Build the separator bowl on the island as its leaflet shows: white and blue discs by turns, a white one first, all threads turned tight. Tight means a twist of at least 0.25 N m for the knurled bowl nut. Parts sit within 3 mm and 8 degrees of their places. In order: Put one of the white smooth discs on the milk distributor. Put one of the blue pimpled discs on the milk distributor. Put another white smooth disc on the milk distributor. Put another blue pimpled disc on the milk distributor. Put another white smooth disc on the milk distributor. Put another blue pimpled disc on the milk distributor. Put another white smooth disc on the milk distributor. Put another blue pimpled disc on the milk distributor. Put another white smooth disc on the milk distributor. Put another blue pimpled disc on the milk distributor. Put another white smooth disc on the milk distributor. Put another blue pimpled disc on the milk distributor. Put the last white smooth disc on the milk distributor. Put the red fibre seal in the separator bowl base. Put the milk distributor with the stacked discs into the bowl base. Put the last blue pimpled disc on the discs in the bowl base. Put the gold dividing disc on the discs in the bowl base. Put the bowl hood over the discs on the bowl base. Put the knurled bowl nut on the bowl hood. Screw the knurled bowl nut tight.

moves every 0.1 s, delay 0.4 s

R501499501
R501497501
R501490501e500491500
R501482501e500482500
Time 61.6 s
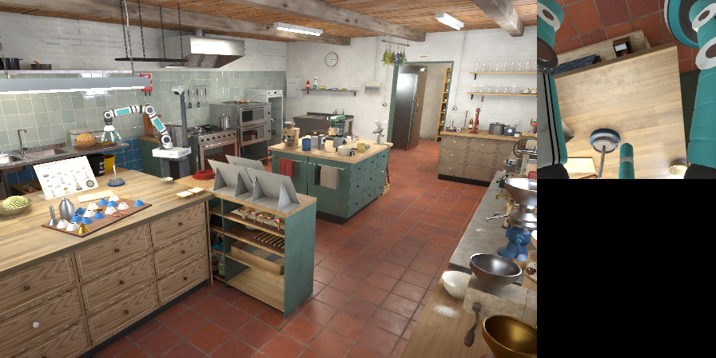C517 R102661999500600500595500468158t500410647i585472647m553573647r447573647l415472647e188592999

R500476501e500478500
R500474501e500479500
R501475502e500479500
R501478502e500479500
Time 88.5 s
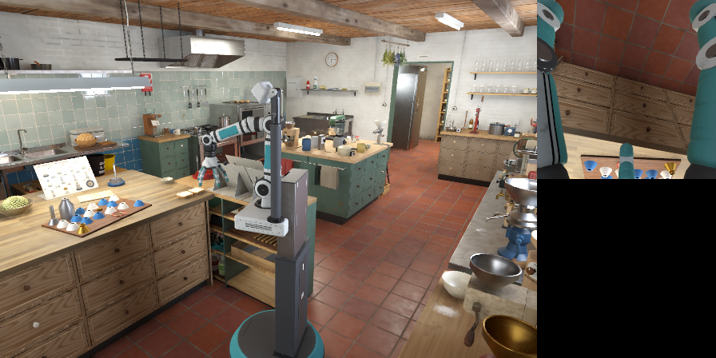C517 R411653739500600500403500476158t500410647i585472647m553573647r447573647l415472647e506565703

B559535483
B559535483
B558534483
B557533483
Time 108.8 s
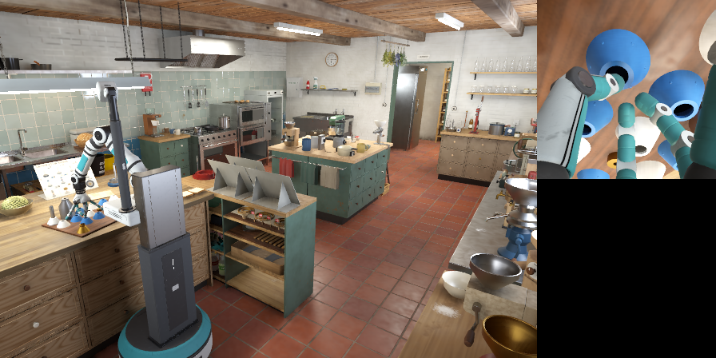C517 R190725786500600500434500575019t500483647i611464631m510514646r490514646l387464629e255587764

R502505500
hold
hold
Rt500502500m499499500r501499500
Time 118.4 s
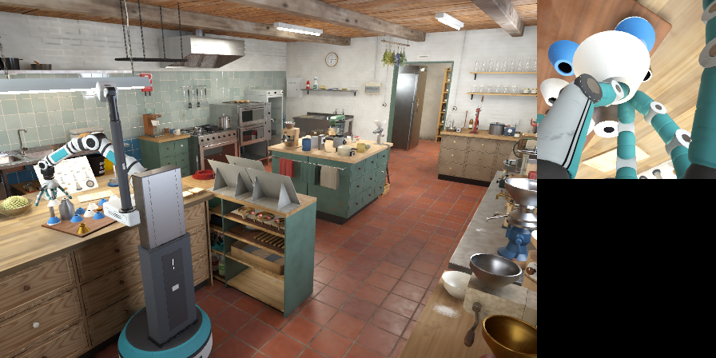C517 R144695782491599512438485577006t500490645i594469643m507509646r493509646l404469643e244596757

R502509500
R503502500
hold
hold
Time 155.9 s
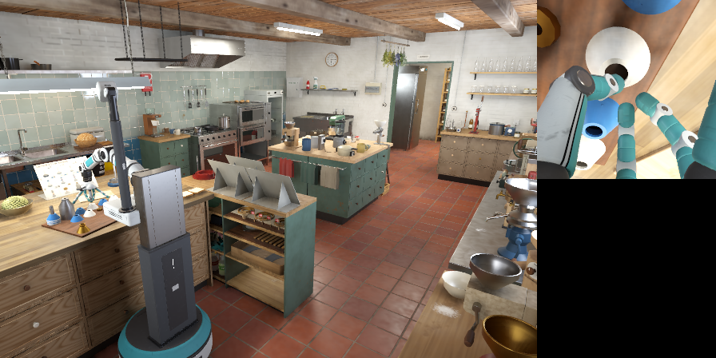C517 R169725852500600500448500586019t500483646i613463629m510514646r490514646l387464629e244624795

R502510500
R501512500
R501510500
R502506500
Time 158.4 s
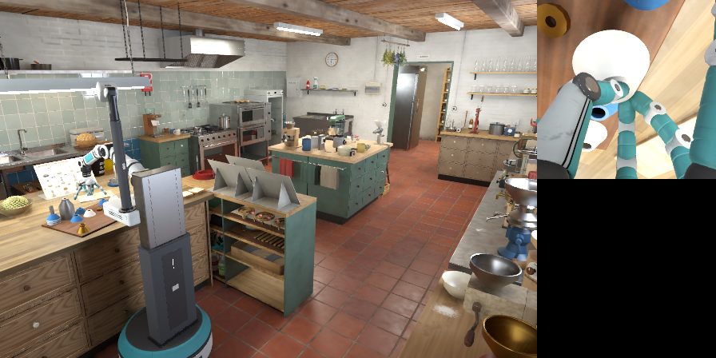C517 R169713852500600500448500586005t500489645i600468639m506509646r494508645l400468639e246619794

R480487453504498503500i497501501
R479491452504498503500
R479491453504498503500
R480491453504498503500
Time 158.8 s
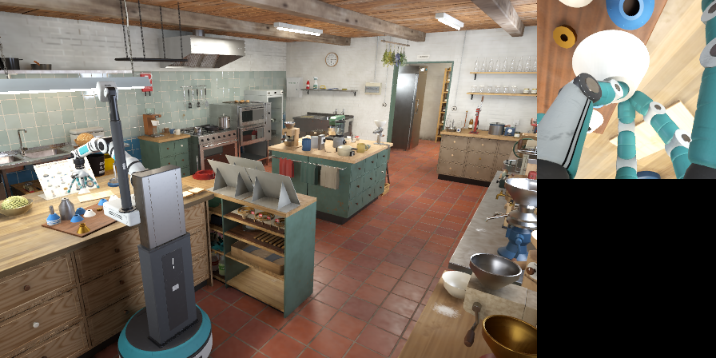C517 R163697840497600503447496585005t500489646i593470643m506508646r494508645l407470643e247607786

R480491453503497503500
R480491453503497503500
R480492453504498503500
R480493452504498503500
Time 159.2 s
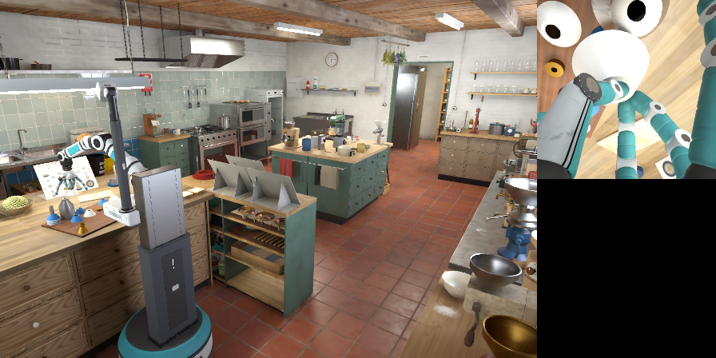C517 R153693819493599510445488582005t500489646i591471644m506508646r494508645l409470644e246600774

R480498454503498503500
R486516468502498502500
R493534483501499501500
R499536494t500505497m497495496
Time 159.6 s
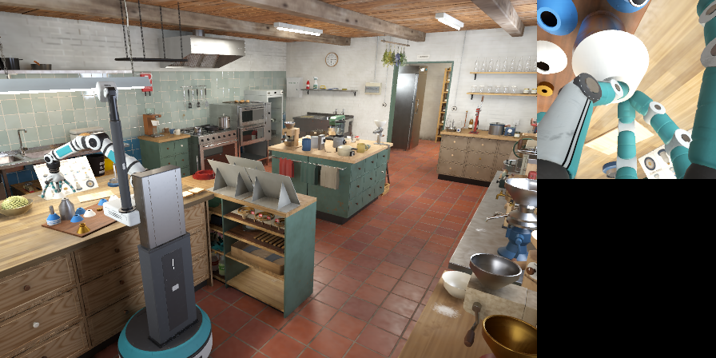C517 R143690798489598516442481579005t500489646i591471644m506508646r494508645l409470644e244597764

R501525498500500501500t500504498i499500501m497495497l501500501
R502511500r501498500
R502503500m498496498
R502499500r501498499
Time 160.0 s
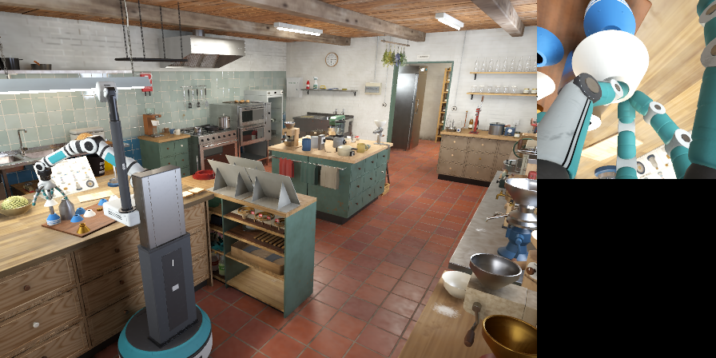C517 R137700786487597518441477578005t500489646i591471644m506508646r494508645l409470644e240601757

Ri500500499
Rt500503498r501498499
Rt500501499i501500500m499499499r500499500
Rt500499500i501500500m500501500r500500501
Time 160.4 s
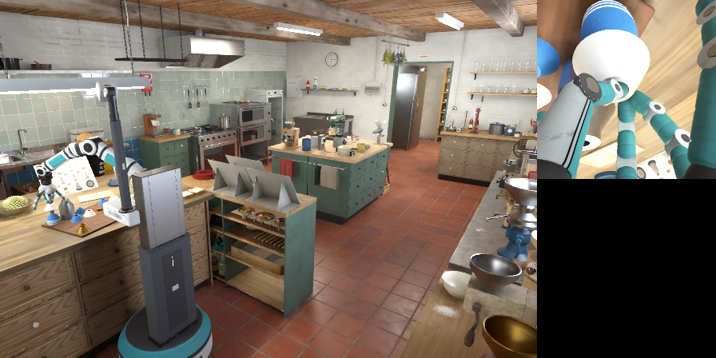C517 R137705785486597518441477578005t500489646i590471645m506508645r494508646l410470645e238603757

Rr500501500
Rt500499500m501501500r499501500
Rm501501500r499501500
Rt500495500i510497494m503504500r497505500l490497494
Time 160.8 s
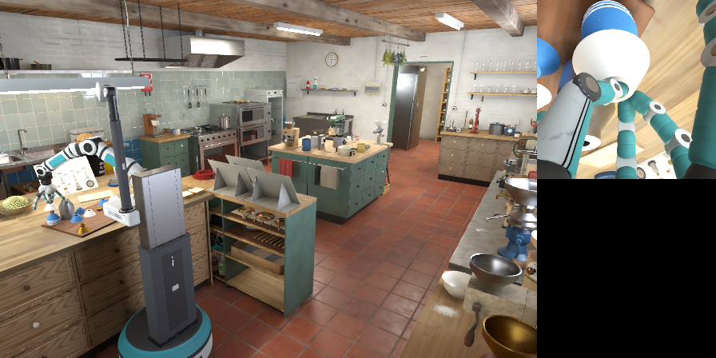C517 R137705785486597518441477578006t500489646i591470644m506508646r494508646l410471645e238603757

Ri513496492m503505501l487496492
Rt500496501i513496492l482494488
Ri511496492l486496490
Ri509497493l491497493
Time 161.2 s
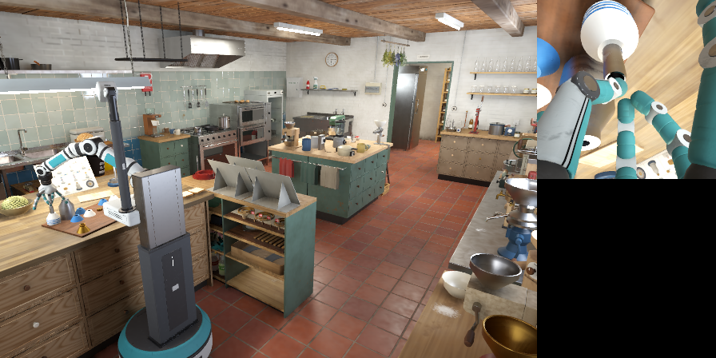C517 R137705785486597518441477578009t500487646i591471645m508510646r492510647l410470645e239603757

Ri508497494l496499496
hold
Rl498499498
Ri501500499
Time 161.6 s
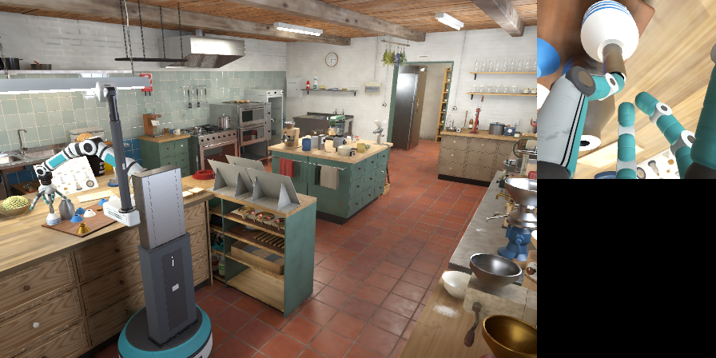C517 R137705785486597518441477578019t500482647i606466635m510514647r490514647l391464632e239603757

R502497500
R502485501
R503473504
R509469516499500499500
R516473529498499498500
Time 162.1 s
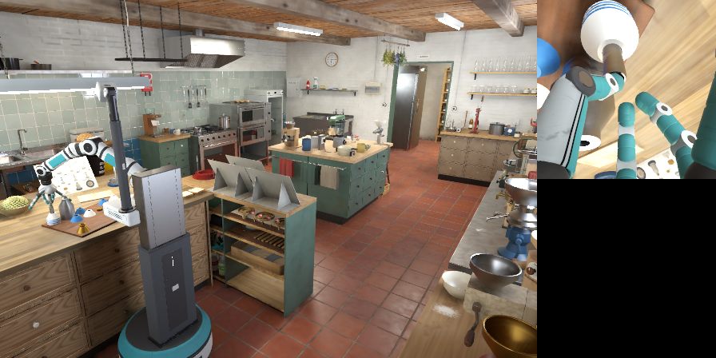C517 R137705785486597518441477578019t500482647i612463630m510514647r490514647l387463629e239603757

R520485540498499498500
R522498545497499498500
R522504547497499498500
R523504547498499498500
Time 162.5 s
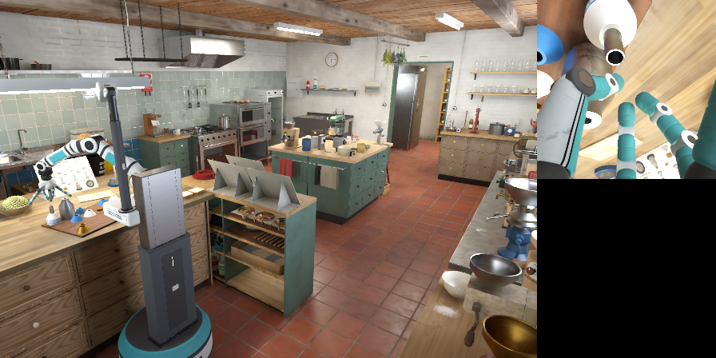C517 R138696788486597518441477578019t500482647i612464629m510514647r490514647l387463629e241599758

R523504546498499498500
R523504546497499498500
R523504547497499497500
R523504547498499497500
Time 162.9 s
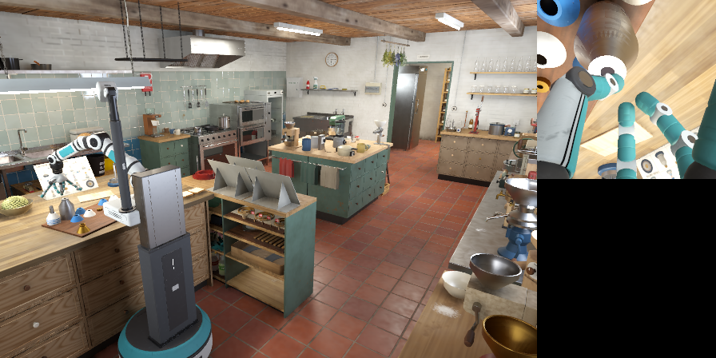C517 R147693807489598513439483577019t500482647i612464629m510514647r490514647l387463629e245597767

R523504546498499498500
R523504546498499498500
R523504547498500498500
R523505546497500498500
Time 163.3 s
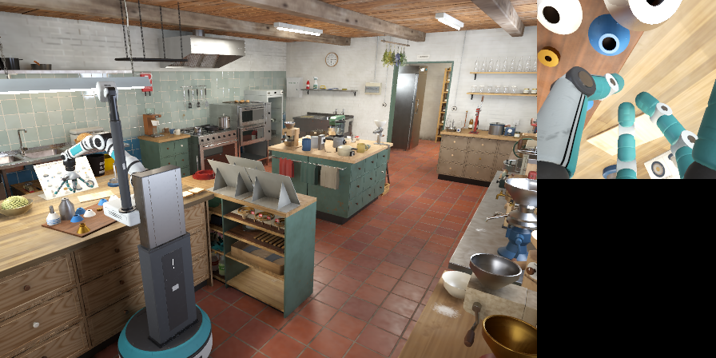C517 R157695828492599509437488577019t500482647i612464629m510514647r490514647l387463629e248600777

R523505546497499498500
R523506546498499498500
R521516541498499498500
R517528534498499498500
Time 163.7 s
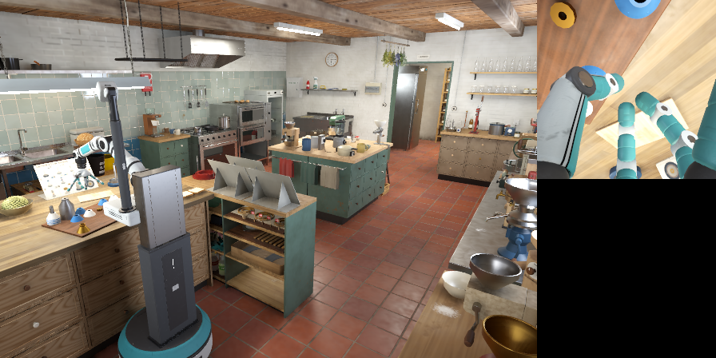C517 R167698849496600505436493576019t500482647i612464629m510514647r490514647l387463629e249606788

R510539520
R505545508
R502540501
R501531500
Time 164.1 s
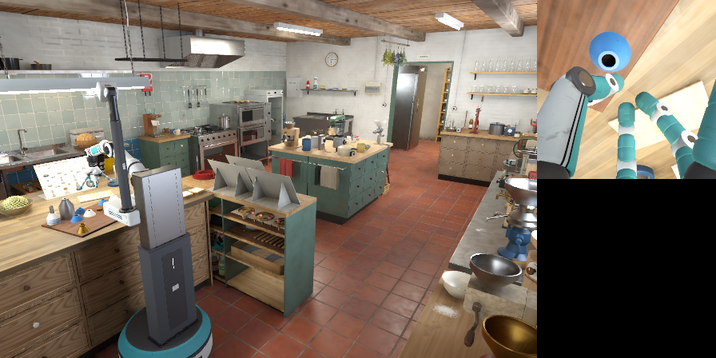C517 R176702868499600501434499576019t500482647i612464629m510514647r490514647l387463629e251619800

R501516499
R502505499
hold
hold
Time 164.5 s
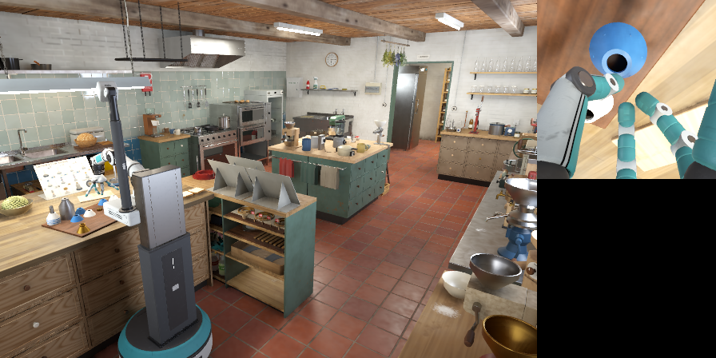C517 R179721874500600499434501575019t500482647i612464629m510514647r490514647l387463629e249633805

hold
hold
R501498499
hold
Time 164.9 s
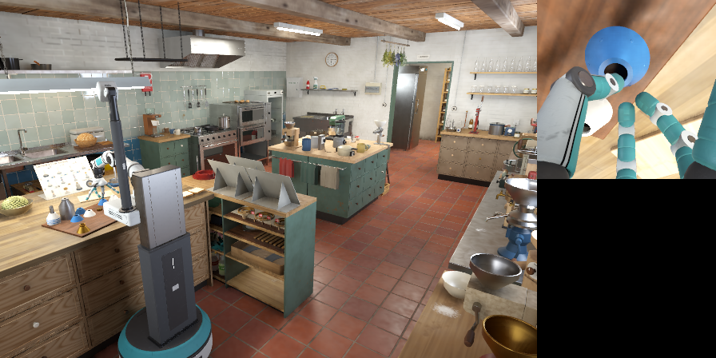C517 R179725874500600500434500575019t500482647i612464629m510514647r490514647l387463629e249635805

R501499499
R501499499
R501499499
hold
R502502499
R502507498
R503511498
R502511499
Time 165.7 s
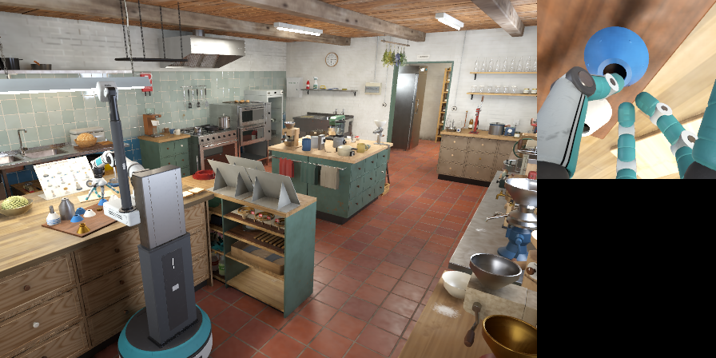C517 R179725874500600500434500575019t500482647i612464629m510514647r490514647l387463629e249635805

R502508500
hold
R501500499
R501499499
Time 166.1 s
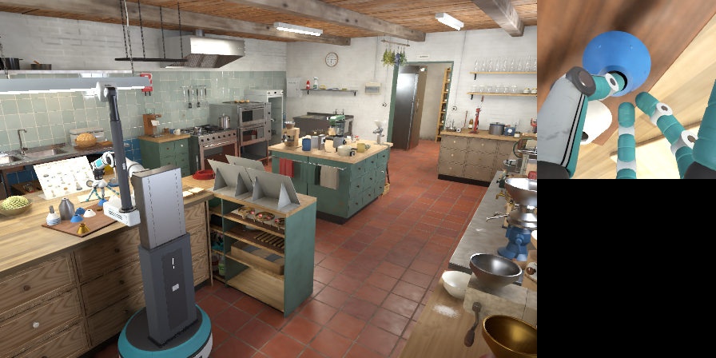C517 R179729873500600500434500575019t500482647i612464629m510514647r490514647l387463629e249636805

hold
Rt500504500m498497500r502497500
Rt500506500m497496500r503496500
Rm497496500r503496500
Rt500502499m499499499r501499499
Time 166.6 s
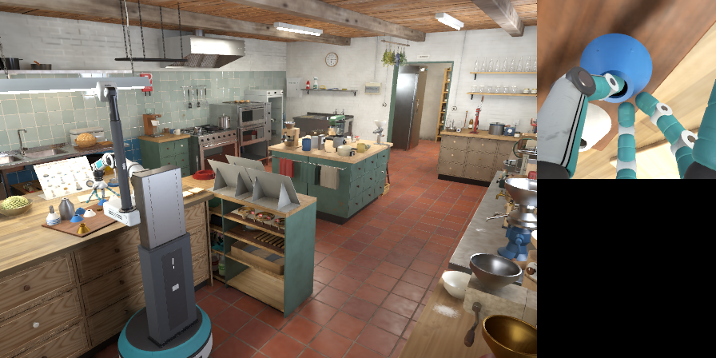C517 R179731873500600500434500575019t500482647i612464629m510514647r490514647l387463629e249637805

Rt500505498i499500501m497497498r503496498l501501501
Rt500507496i494502505m496495497r504495497l504502504
R502493499t500504498m498497498r502497498l506502505
R501484499t500504498i494502505m497497498r503496498l506502505
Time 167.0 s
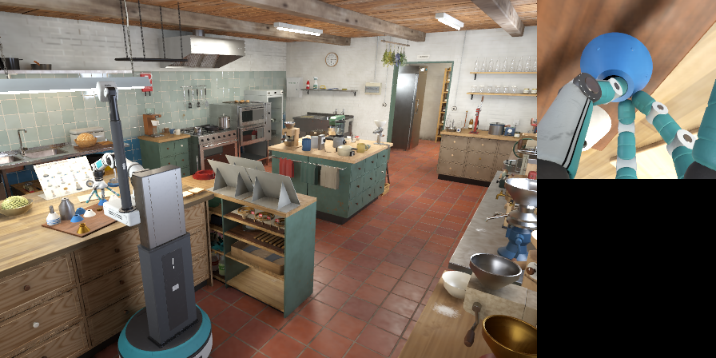C517 R179731874500600500434500575010t500488647i612464629m508511647r492511647l387463629e249637805

R501471500i494502505m497496498l506502505
R502459499t500504498i494502505r503496498l506502505
R501450496i494502504l506502505
R498448492t500505497i494502504m496496497r503496497l505502504
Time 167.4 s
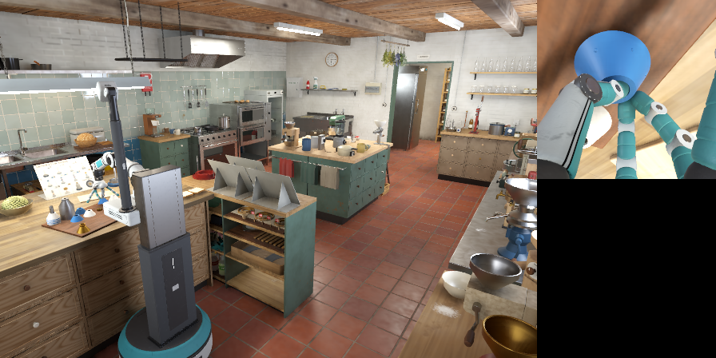C517 R179729874500600500434500575007t500490646i607465634m507509646r493509646l392465633e249636805

R493455482500500500500i493502504l502501502
R487465469502501501500i493502504
R483476459503501502500i494502503r504496497
R480485454503501502500t500505497i495502503l500499500
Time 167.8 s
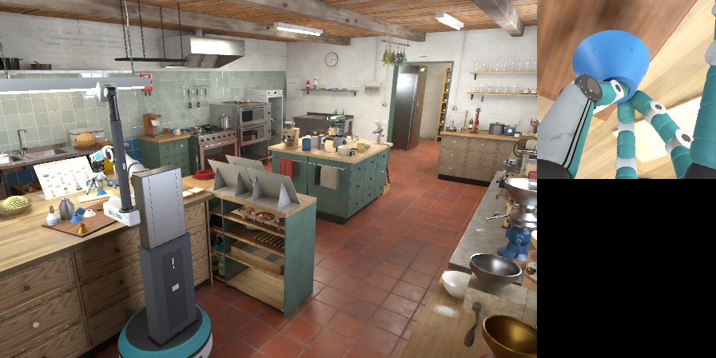C517 R179710873500600500434500575006t500490646i600467639m507509646r493509646l398467639e250627803

R480491453502501502500i496501502m496496497
R479493452502501503500r504495497
R479493452503501503500t500506497
R480493452503501502500m496495497
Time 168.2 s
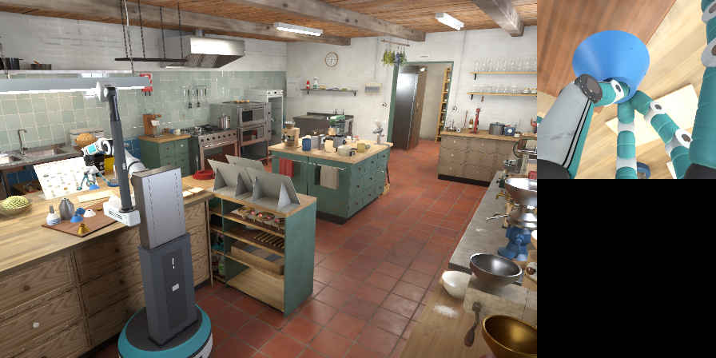C517 R172697858498600503435496576005t500490646i593470643m507509646r493509646l401468641e251612795

R480493453502501502500
R480493453502501503500
R480493453502501503500m495495496r505495496
R479493452502501502500r505494496
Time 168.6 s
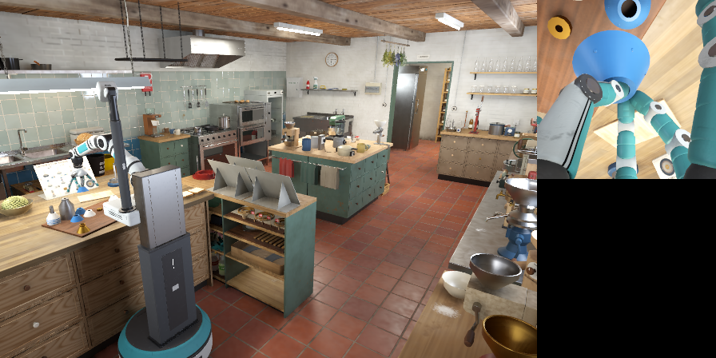C517 R161694837494599508437490577005t500490646i590471645m507509646r493509646l401467640e249602783

R479493452503501502500
R479493453503501503500
R480494453502501503500
R480496453502501503500
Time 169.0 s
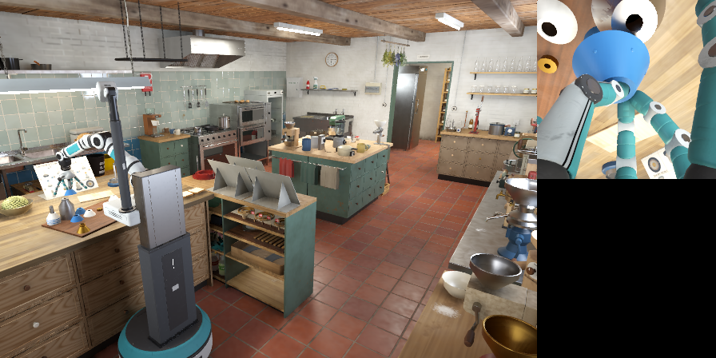C517 R151691816491599512438485577005t500490646i590471645m507508646r493509646l401467640e247597772

R484509461502501502500
R490528476
R496536489500500501500
R500531497
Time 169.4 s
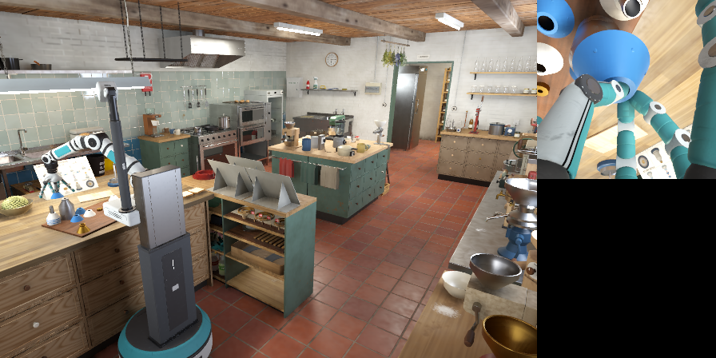C517 R141689795487598517440479578005t500490646i590471645m506508646r493508646l401467640e244597762

R502518499
R502506500
hold
hold
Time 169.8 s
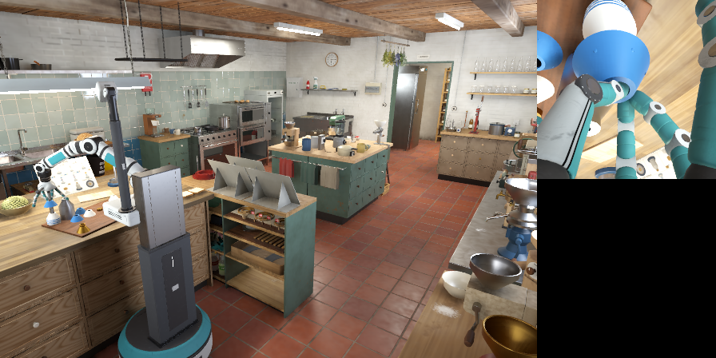C517 R137701785486597518441477578005t500490646i590471645m506508646r493508646l401467640e240602757

hold
hold
R502499501
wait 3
R502499500501500500500t500503498m497498498r502497498
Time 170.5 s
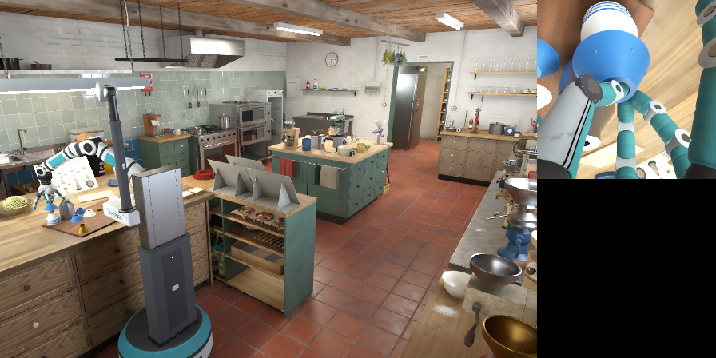C517 R137705785486597518441477578005t500490646i590471645m506508646r493508646l401467640e238603757

Rt500499500m500499500r500499500
Rm500501500r500501500
Rm501501500r500501500
Rt500500499r500501500
Rt500499500m501501500r499501500
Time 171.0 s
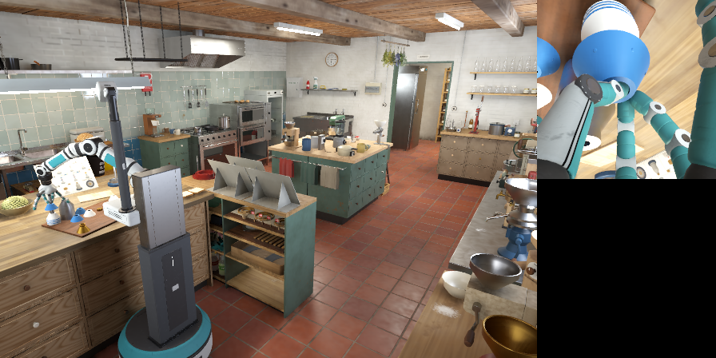C517 R137705785486597519441476577005t500490646i590471645m507508646r493508646l401467640e238603757

Rt500495500i501500499m502504500r497504500l499500499
Rt500494500i512496493m502504500l494498495
Rt500496500i516495491l491497493
Ri515495490r499502500l491497493
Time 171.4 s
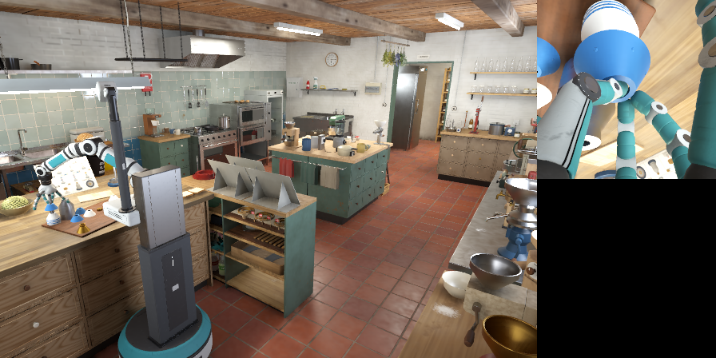C517 R137705785486597519441476577008t500488646i590471645m508510646r492510646l401467640e238603757

Ri511496491l493498495
Ri504499496l492498493
Rm501501500
hold
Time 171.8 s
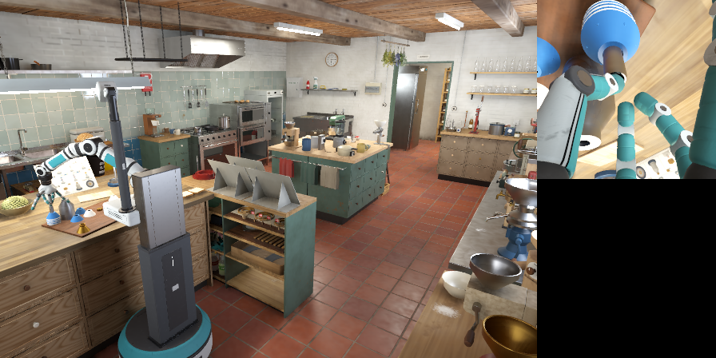C517 R137705785486597519441476577018t500483646i603466638m510513646r490513646l397466638e238603757

hold
R502486501
R506475503l499500499
R518475512499499499500
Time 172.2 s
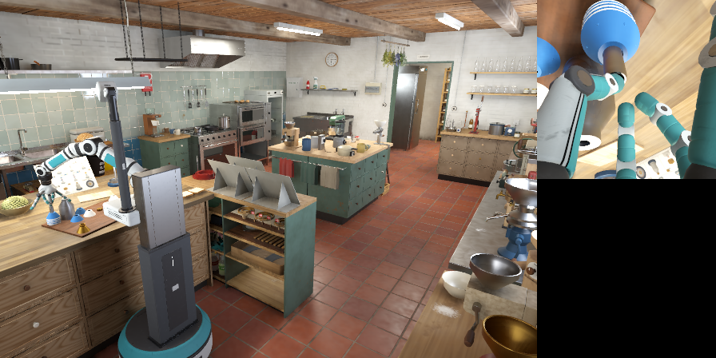C517 R137705785486597519441476577019t500483646i605466636m510514646r489514646l389464631e238603757

R529482522498497498500
R536492529498497498500
R539501530498497498500
R540504530498497498500
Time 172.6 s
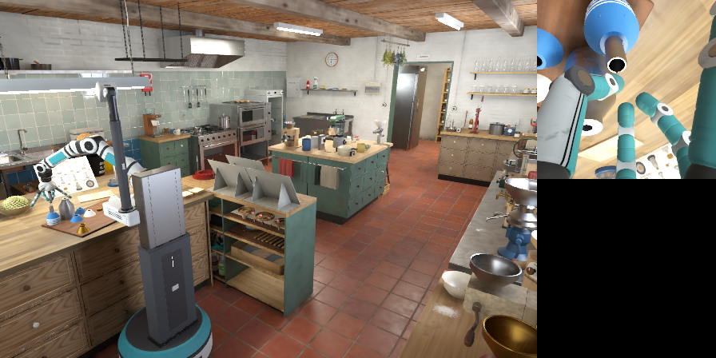C517 R139698786486597519441477577019t500483646i605466636m511514646r489514646l388464630e240600757

R540504530498497498500
R540504530498497498500
R540505530498497497500
R539505531498497497500
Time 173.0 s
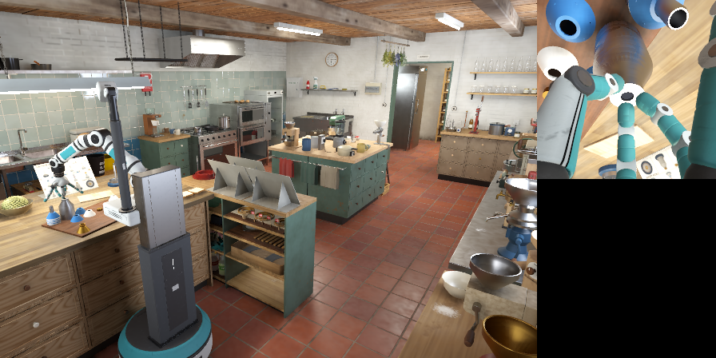C517 R154696799488598515437481575019t500483646i605466636m511514646r489514646l387464629e249591762

R539505531497497498500
R540504530498497498500
R540504530498497497500
R540505530498497497500
